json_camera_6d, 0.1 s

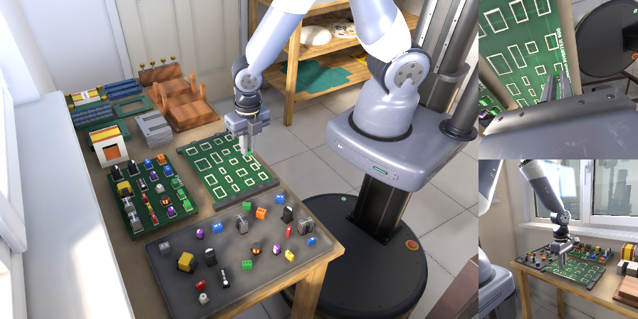R 22 -28 939, 1 76 65, 85 -35 39, 11. Base. Camera 655, -2 -75 -66
{"arm": {"position": [0.022, -0.028, 0.939], "rotation": [-0.527, -0.551, 0.647, 0.850, -0.354, 0.391], "gripper": 0.011}, "base": [0.000, 0.000, 0.000]}

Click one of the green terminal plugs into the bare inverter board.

{"arm": {"position": [0.020, -0.027, 0.951], "rotation": [-0.488, -0.573, 0.659, 0.873, -0.332, 0.357], "gripper": 0.000}, "base": [0.000, 0.000, 0.000]}
